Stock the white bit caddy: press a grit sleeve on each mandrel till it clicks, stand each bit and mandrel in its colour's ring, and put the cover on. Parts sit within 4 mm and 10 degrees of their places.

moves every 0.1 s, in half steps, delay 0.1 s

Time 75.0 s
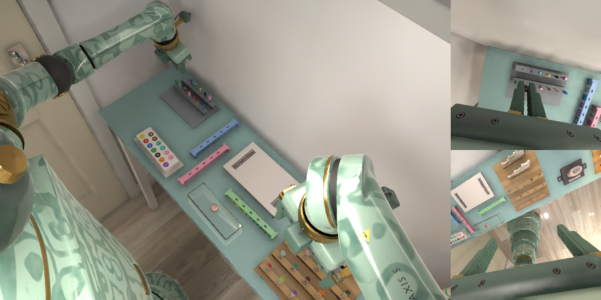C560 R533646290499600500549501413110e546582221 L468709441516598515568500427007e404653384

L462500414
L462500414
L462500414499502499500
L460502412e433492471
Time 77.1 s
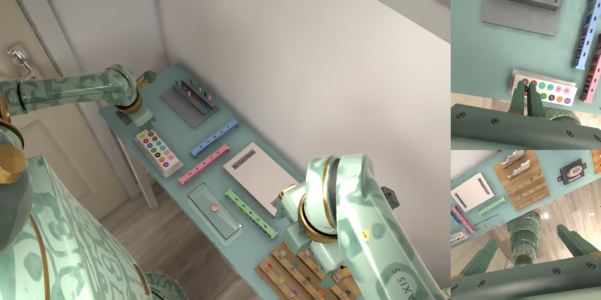C560 R533646290499600500549501413110e546582221 L448718396516598513565500424007e370655366

L500520500
L499520499
L499512499
L500504500
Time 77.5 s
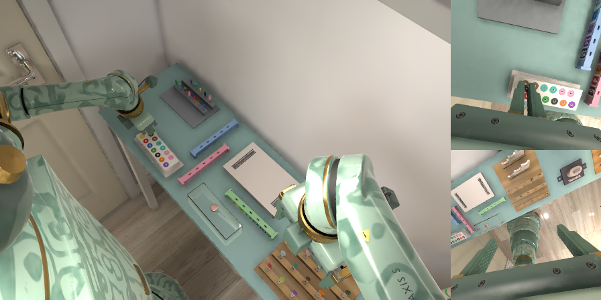C560 R533646290499600500549501413110e546582221 L448722396516598513565500424007e371657365

hold
hold
L500502500500500500504
hold
L500498500
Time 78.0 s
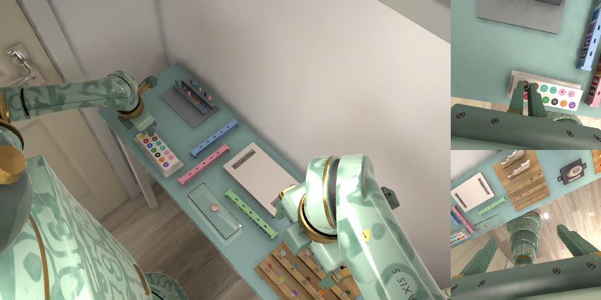C560 R533646290499600500549501413110e546582221 L448722395516598513564500424011e371657365

L500484500
L500472503
L507476513
L518486524500498500500e521504515
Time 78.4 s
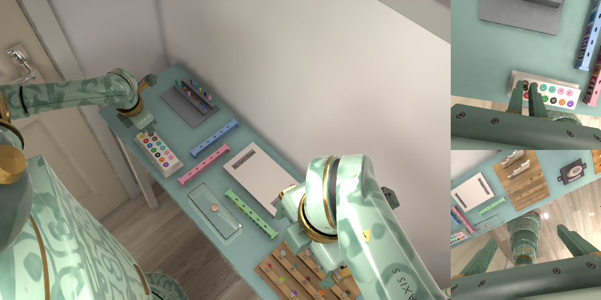C560 R533646290499600500549501413110e546582221 L448719396516598514565500424011e371656366

L533492544e540512520
L541496558500498500500
L548498568500498500500
L551500571500498500500
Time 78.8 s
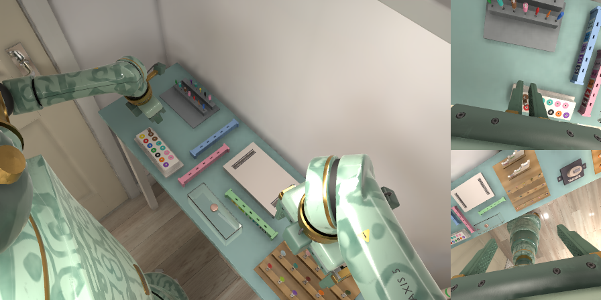C560 R533646290499600500549501413110e546582221 L453718403516598514565500424011e379657370

L551500571500498500500
L551498568
L550498566501498499500
L545500562501496499500
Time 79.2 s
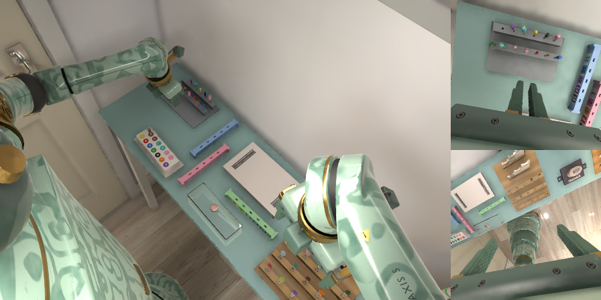C560 R533646290499600500549500413110e546582221 L464718418515598513567500425011e394659377

L536504547
L524508532
L513508516503498500500
hold
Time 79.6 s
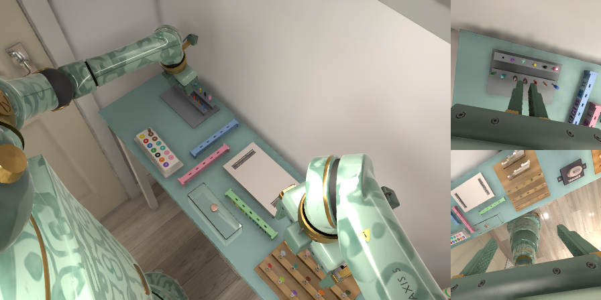C560 R533646290499600500549500413110e546582221 L473719431515598513568499427011e407658380

hold
L499498499500500500500
hold
hold
L500506500
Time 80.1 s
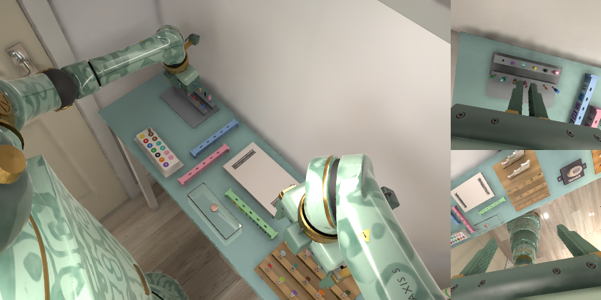C560 R533646290499600500549501413110e546582221 L474719431515598514569500427011e408658380

L500514500
L500518500
L500516500
L500514500
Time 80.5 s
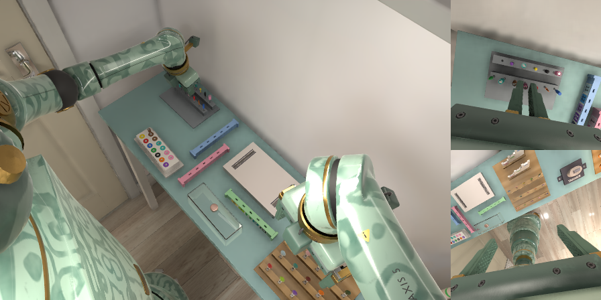C560 R533646290499600500549501413110e546582221 L474722431515598514569500427011e409659379

L497510500
hold
L500502500
L500500500
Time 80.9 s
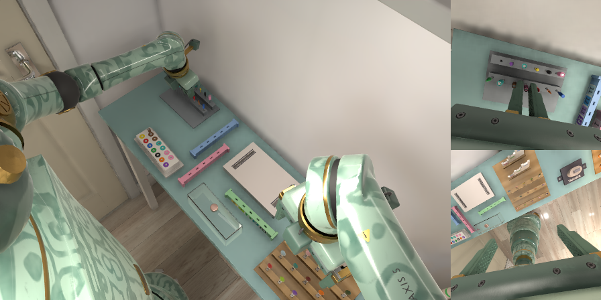C560 R533646290499600500549501413110e546582221 L474724431515598514569500427011e410660379

hold
L499498499500500500497
hold
L500498500500500500497
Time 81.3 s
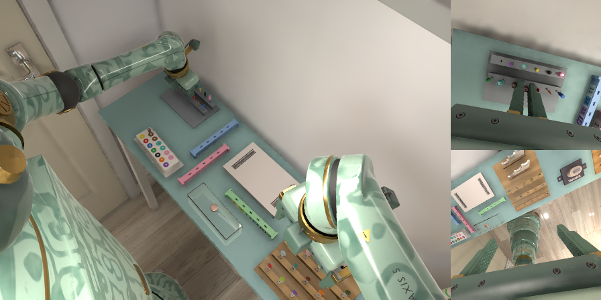C560 R533646290499600500549501413110e546582221 L474724431515598514569500427007e410660379

hold
L500498500
L499486499
L499470499
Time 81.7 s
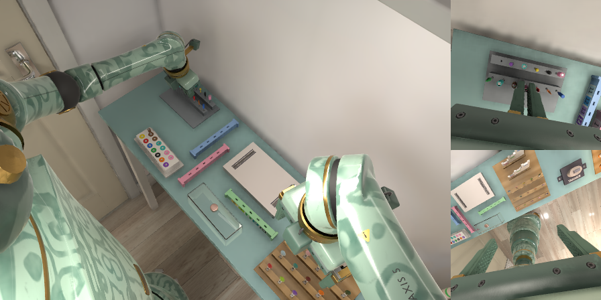C560 R533646290499600500549501413110e546582221 L474724431515598514569500427007e410660379

L500450500
L500436497
L494444483e477494503
L489464460500502500500
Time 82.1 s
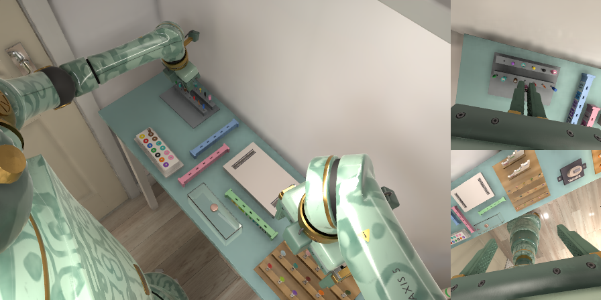C560 R533646290499600500549501413110e546582221 L474716431515598515569500427007e407657381

L483482435500504500500
L478494417
L474500404497502500500
L473500397497502500500
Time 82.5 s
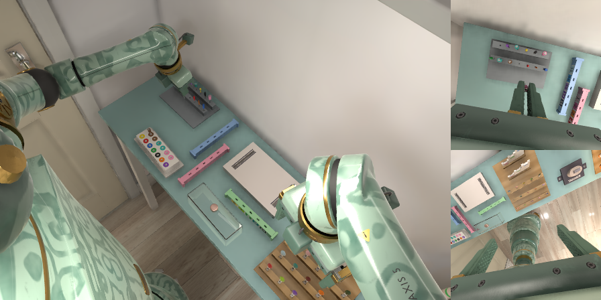C560 R533646290499600500549501413110e546582221 L470709419515598515567501426007e397658378

L473500394
L474502395499502501500
L474502401499504501500e462508470
L476502408e466510469
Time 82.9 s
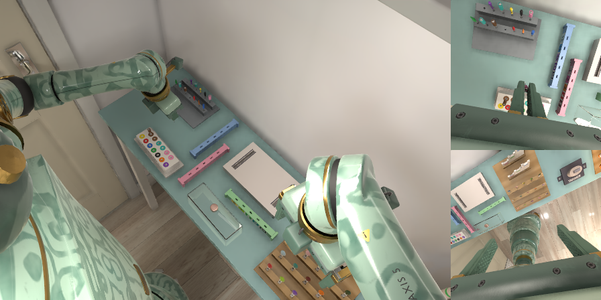C560 R533646290499600500549501413110e546582221 L465709397516598515566501425007e386658373

L481504428499502499500
L489506449
L494504475499502501500
L497502492
